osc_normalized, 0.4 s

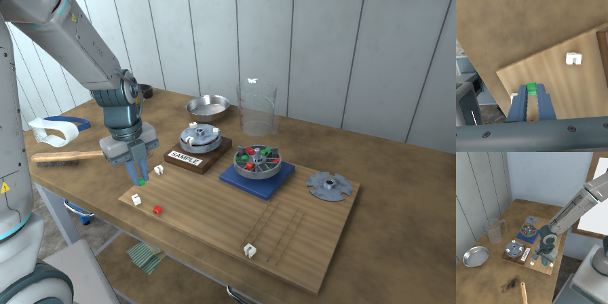R 329 250 917, 0 0 -100, 100 2 0, 13. Camera 157 -335 1371, 49 66 -57, 78 -63 -6

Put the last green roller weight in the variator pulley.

[0.445, -0.326, 0.141, 0.004, -0.003, -0.145, 0.84]
